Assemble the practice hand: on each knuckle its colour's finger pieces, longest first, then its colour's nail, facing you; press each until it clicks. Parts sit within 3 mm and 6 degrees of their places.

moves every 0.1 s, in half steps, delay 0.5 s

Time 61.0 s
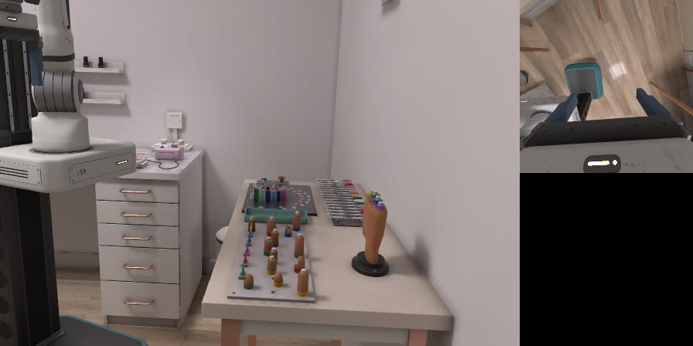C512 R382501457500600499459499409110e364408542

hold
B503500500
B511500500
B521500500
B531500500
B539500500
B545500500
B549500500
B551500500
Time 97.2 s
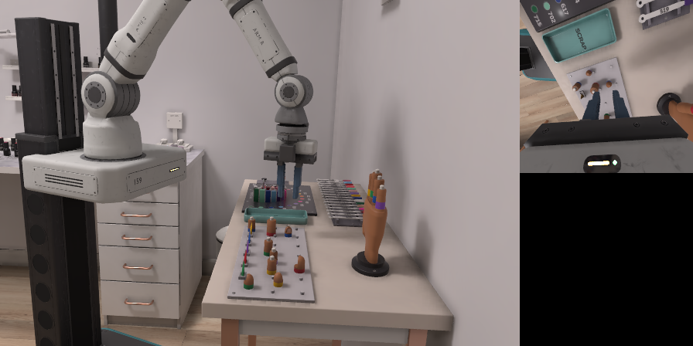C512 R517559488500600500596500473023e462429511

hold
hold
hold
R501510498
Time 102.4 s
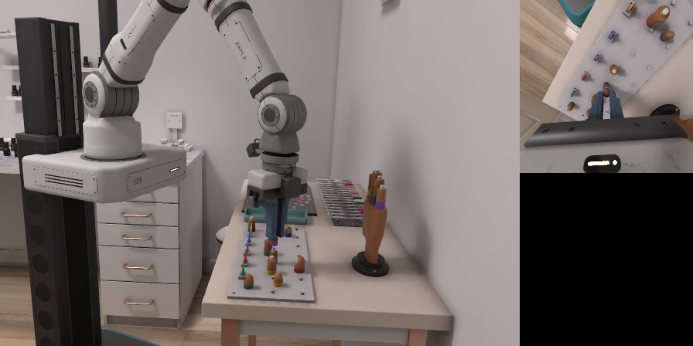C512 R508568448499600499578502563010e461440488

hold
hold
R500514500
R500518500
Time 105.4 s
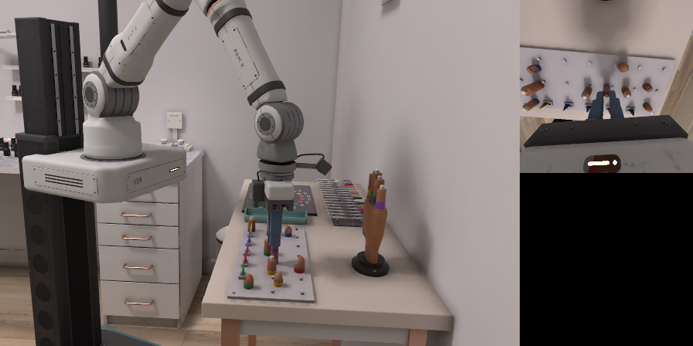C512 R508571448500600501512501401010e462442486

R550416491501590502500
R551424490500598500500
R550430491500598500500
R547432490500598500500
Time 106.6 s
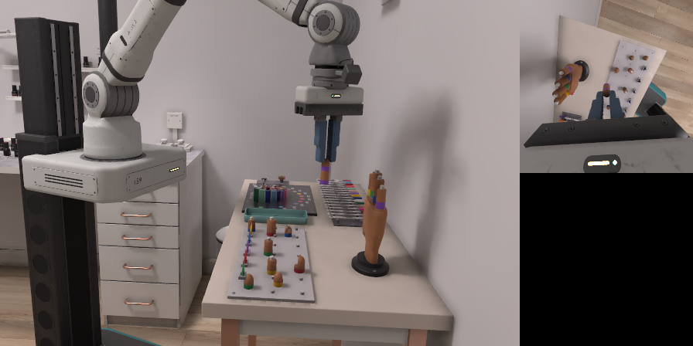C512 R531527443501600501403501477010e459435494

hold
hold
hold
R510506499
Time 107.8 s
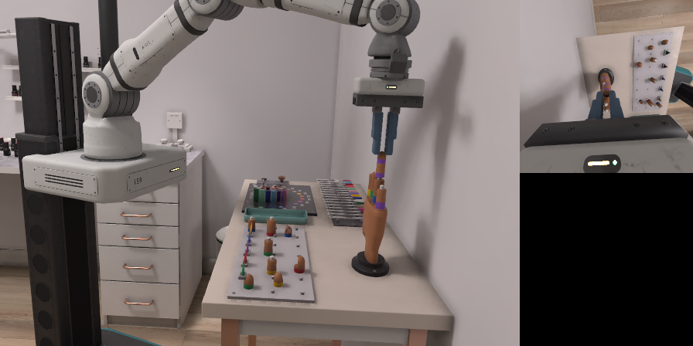C512 R554525442501600500400501505010e475452490

R500512500
R500514500
R498520501
R500530500
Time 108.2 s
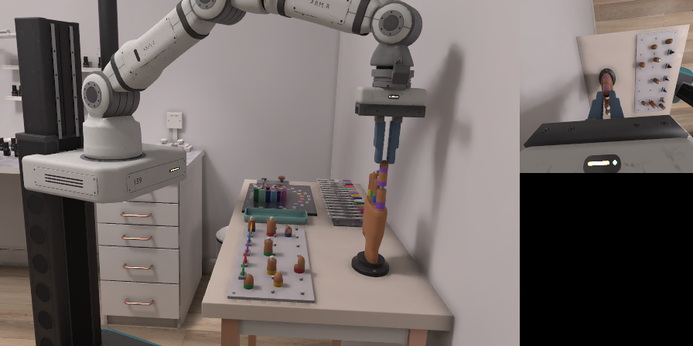C512 R555529442501600500400501505010e476455490

R500536500
R500538500
hold
hold
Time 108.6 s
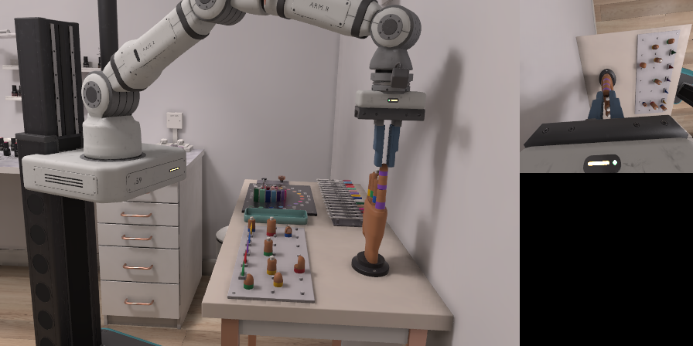C512 R555530442501600500400502505010e477455490

R500518500
R500502500503500503511
R500498500
hold
hold
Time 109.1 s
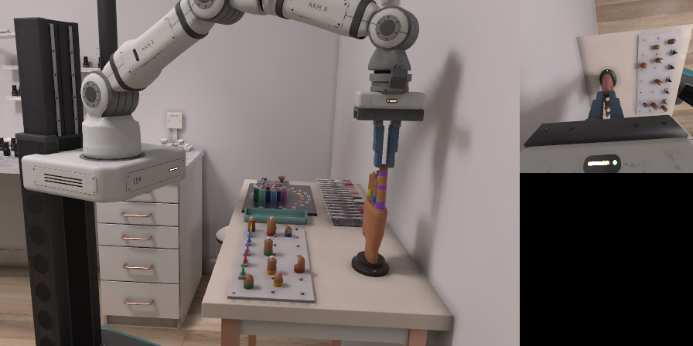C512 R555530442502600499400502505010e477455490

hold
hold
R498504501498500501506
R498512501499500502500
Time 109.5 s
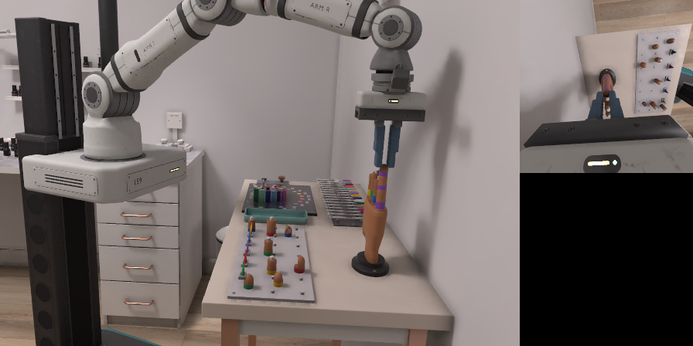C512 R555530442501600500400501505015e477455490

R500522500
R500532500
R500530500
R498524501
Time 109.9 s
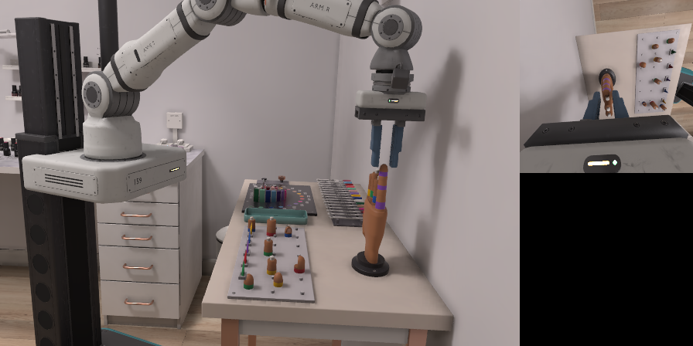C512 R555530442501600500400501505026e477455490

R498516501
R500512500
hold
R500502500
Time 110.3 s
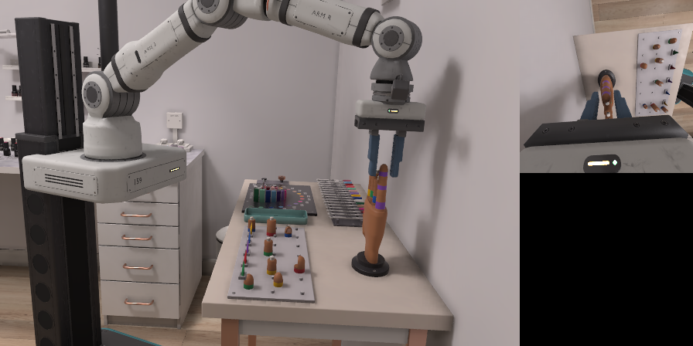C512 R555534442500600500400500505027e478457489

R500500500500500500473
hold
hold
hold
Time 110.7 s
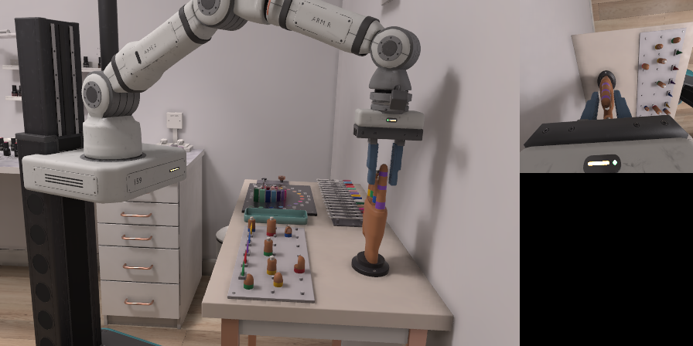C512 R555539442500600500400500505027e478458489

hold
hold
R498500501
hold
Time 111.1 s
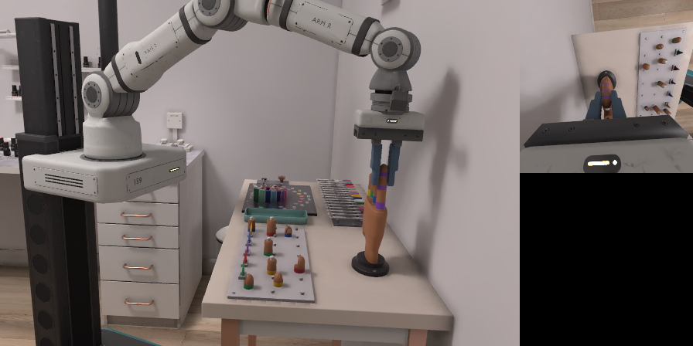C512 R555539442500600500400500505015e478458489

R498496501
R498494501
R498490501
R498488501
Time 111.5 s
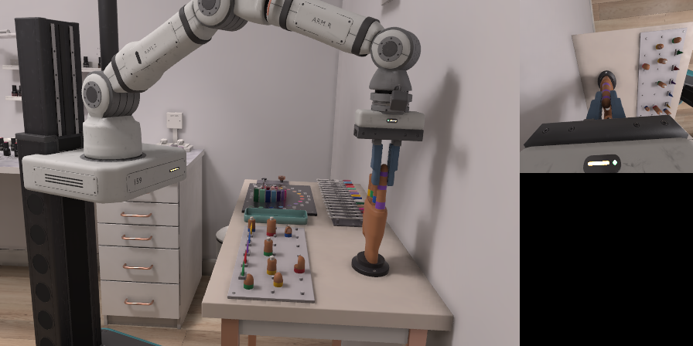C512 R555539442500600500400500505014e478458489

R498486501
R498482501
R498480501
R498478501
R498476501
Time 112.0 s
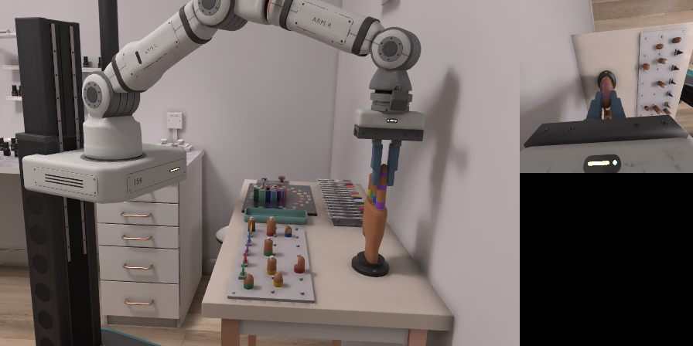C512 R555539442500600500400500505014e478458489

R498494501
R500498500
R498494501
hold
hold
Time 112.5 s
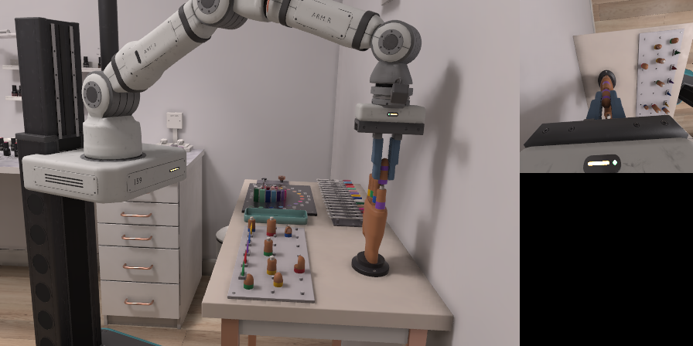C512 R555535442500600500400500505014e478457489

hold
hold
hold
hold
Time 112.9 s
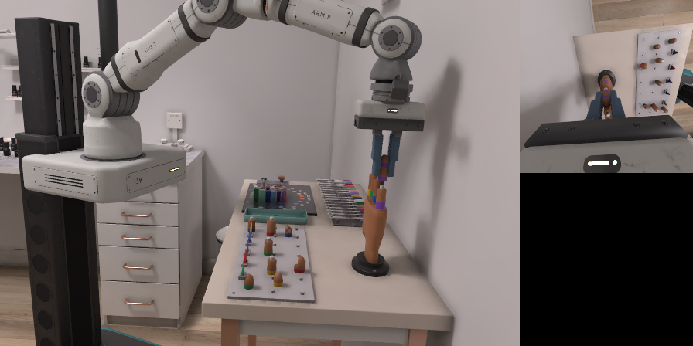C512 R555534442500600500400500505014e477457489

hold
R478490503
R453484504500496500500
R425498508500480500500
R411528511500460500500
R417556515500434500500
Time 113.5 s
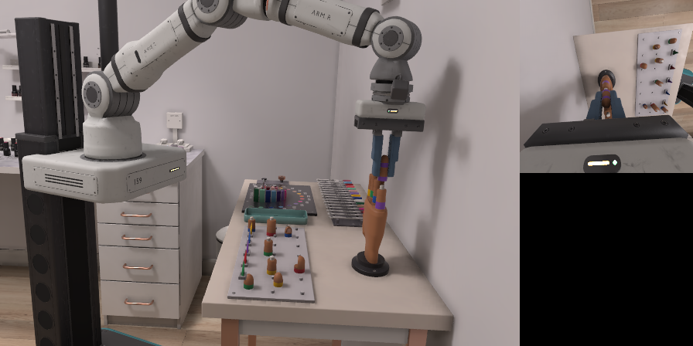C512 R555534442500600500400500505014e477457489

R430566517502414499500
R443570518502404501500
R450568515501402502500
R454564514500402500500
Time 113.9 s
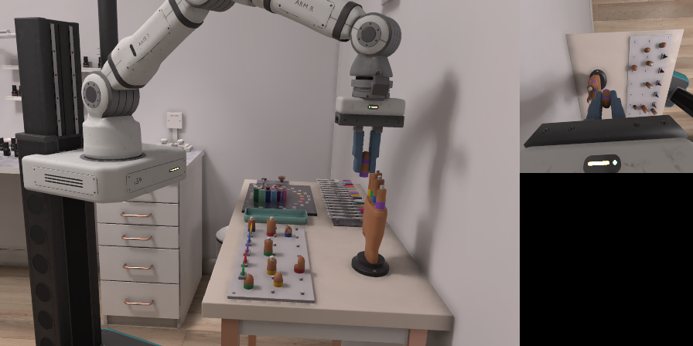C512 R547533443500600500400500500014e472448491

R457562515500402500500
R457566515500402500500
R457570515500402500500
R460576514502408499500
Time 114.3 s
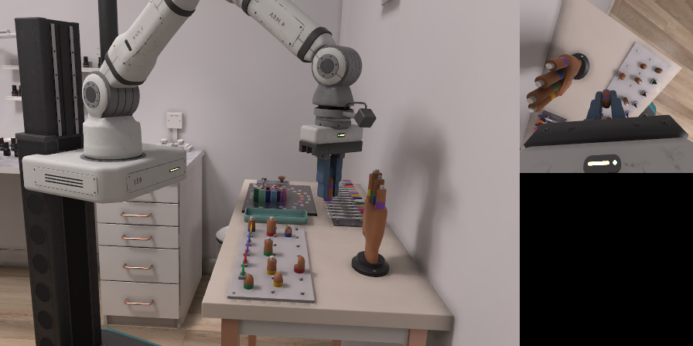C512 R530548446500600500420500440014e465441492

R466578512502420499500
R475570508500442500500
R485552505499466498500
R494526502500486500500
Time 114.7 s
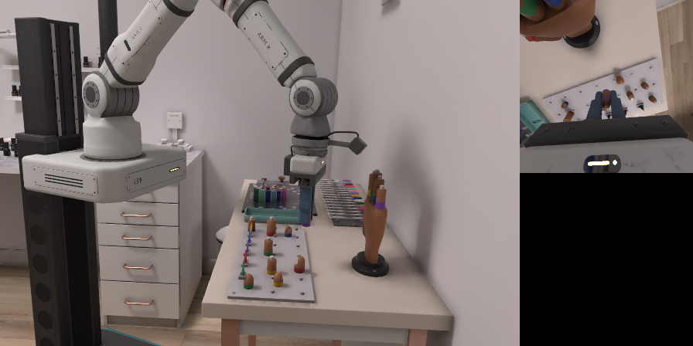C512 R521562449500600500478500403014e465441491

R498508501500496500500
hold
hold
R500500500
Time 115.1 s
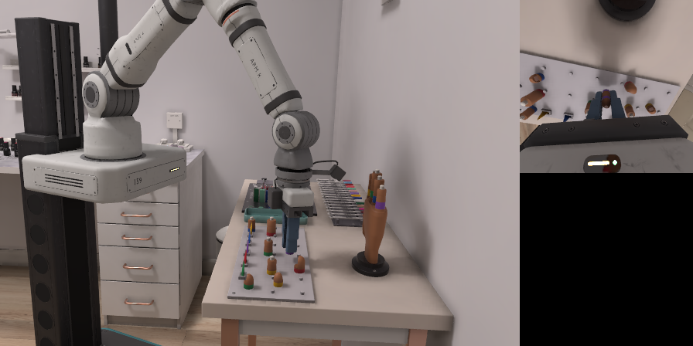C512 R515577451500600500528500404014e467446487

R500502500
R500504500
R500504500
R500504500
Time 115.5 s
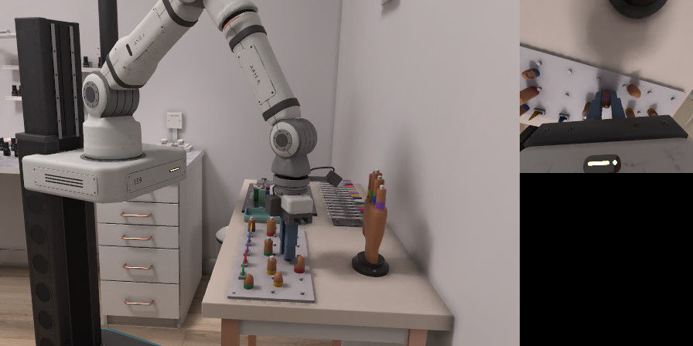C512 R515579452500600500531500405014e468448486

R500504500
R500500500
hold
hold
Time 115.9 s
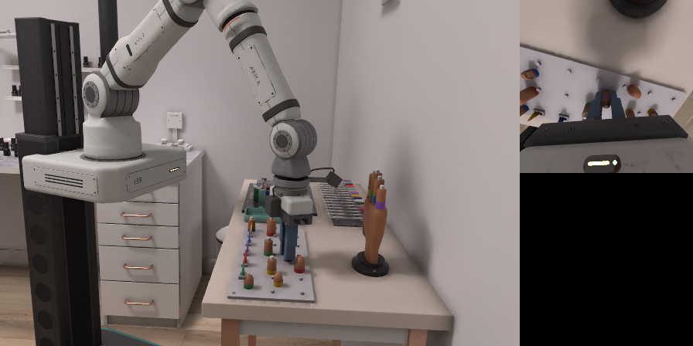C512 R515579452500600500531500405014e468448486

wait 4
R500498500500500500512
hold
hold
R500500500
hold
hold
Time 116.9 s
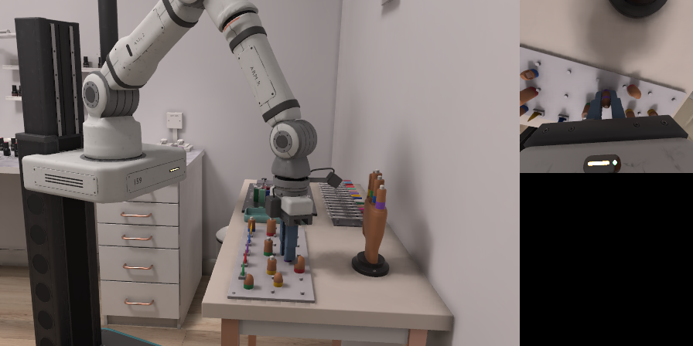C512 R515580452500600500531500405014e468448486

R500474500500506500497
R500454500500518500500
R500454500500550500500
R498474501501584502500
R500486500501602502500
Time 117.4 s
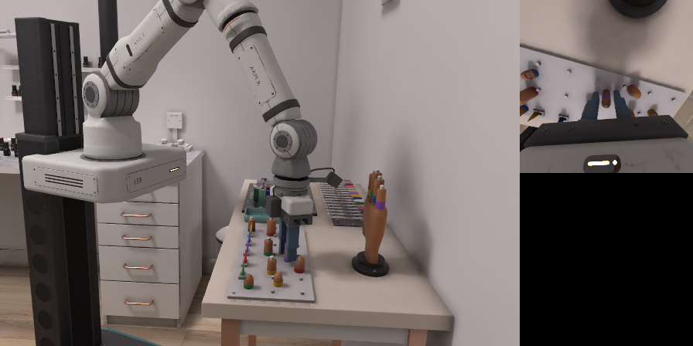C512 R515580451500600500531500405026e468448486

R500488500498606501500
R500488500498606501500
R500488500500606500500
R500488500500606500500
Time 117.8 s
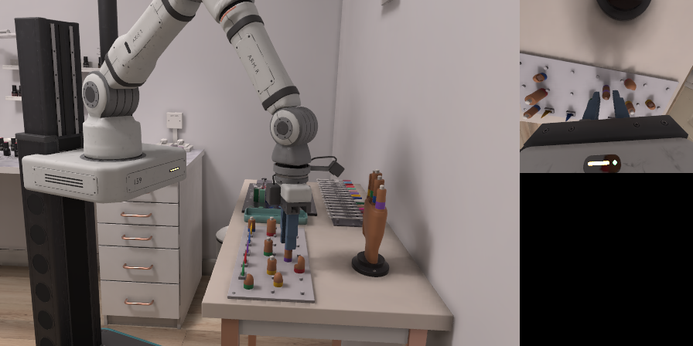C512 R515573452500600500515500401023e466444488

R500488500500606500500
R502486499500604500500
R504486499500598500500
R502490499500564500500
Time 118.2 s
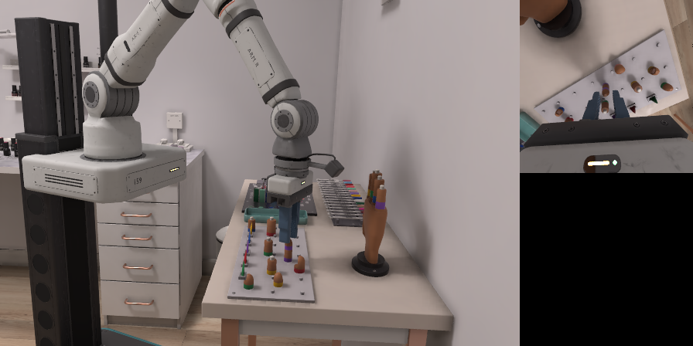C512 R515570452500600500445500417023e465443489

hold
R500500500500504500500
hold
hold
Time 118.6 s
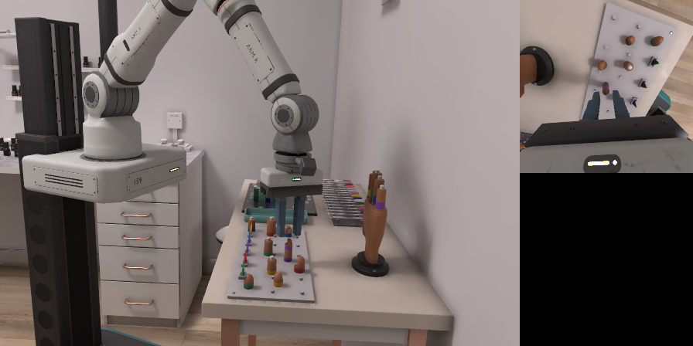C512 R515568451500600500403500477023e464441489

R501512504
R504524505
R504526505
R501518502
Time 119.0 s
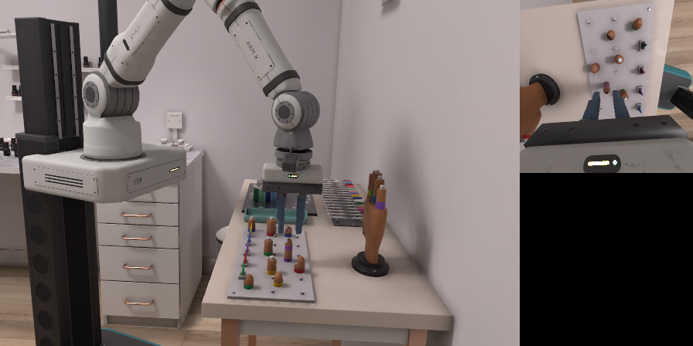C512 R515567451500600500400500505023e464441490

R498510501
hold
hold
R500498500501500502488
hold
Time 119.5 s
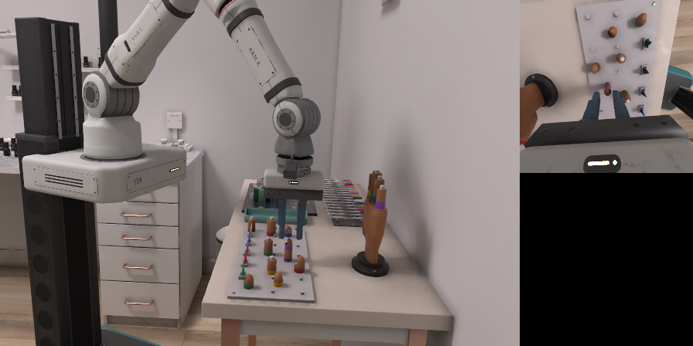C512 R516570452500600500400500505023e465443489

hold
hold
R500500500
R500508500
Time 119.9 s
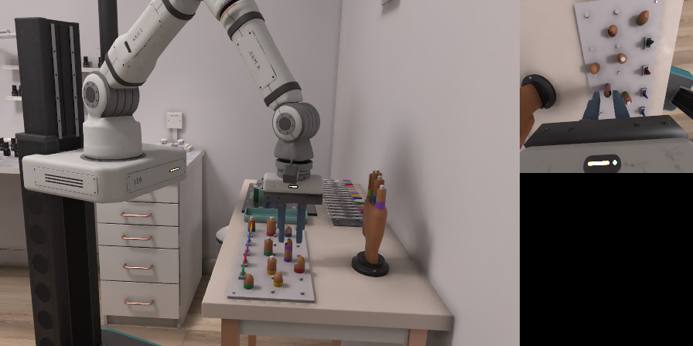C512 R516572452500600500400500505023e466444489

R500514500499500498489
hold
hold
hold
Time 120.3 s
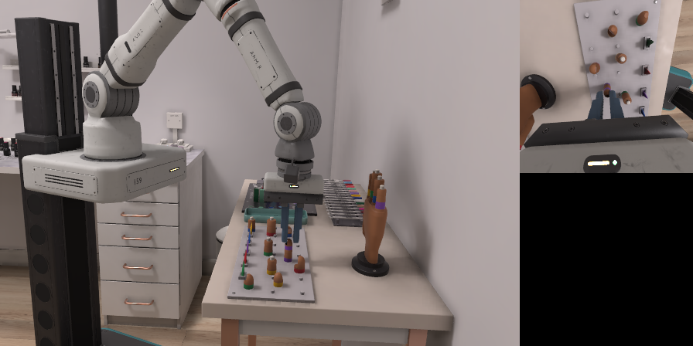C512 R516571452499600501400499505011e466444489

hold
hold
R502474499
R508442498
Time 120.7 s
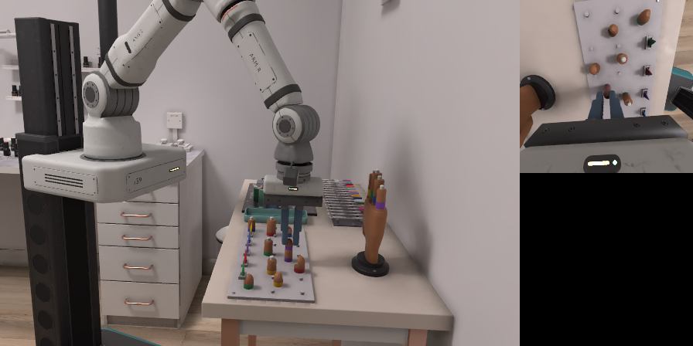C512 R516573452500600500400500505010e466444488

R526408490
R543392483
R557386476
R563386474
R566388476
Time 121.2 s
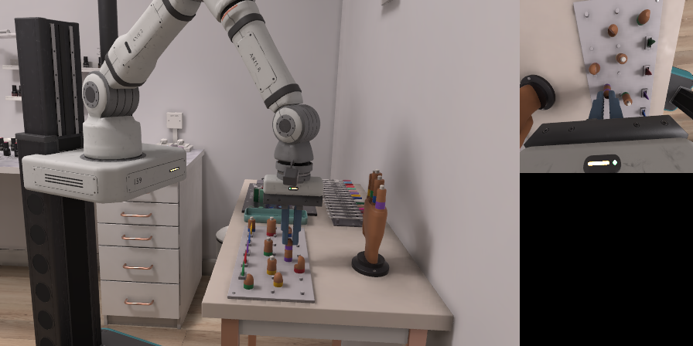C512 R516571452500600500400500505009e466444489

R568394477
R577410478
R582430481
R576460487
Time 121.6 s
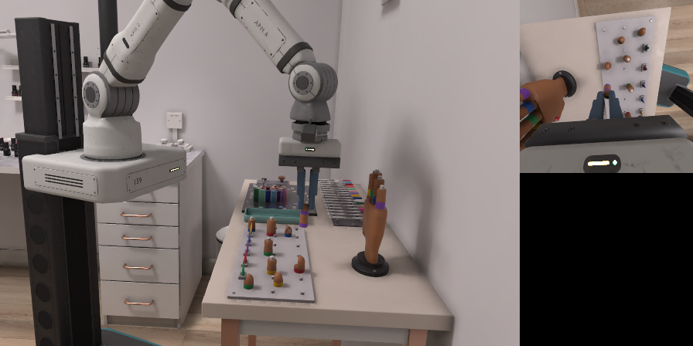C512 R524550449500600500400500505009e462438493

R561484494
R533498498
R512500498
hold
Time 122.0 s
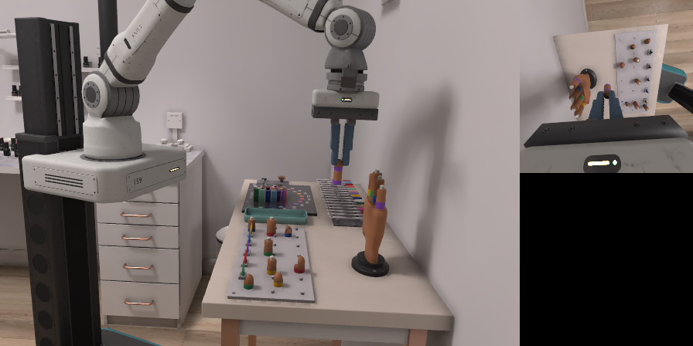C512 R538528444500600500400500505009e465440493

hold
hold
hold
R513506500
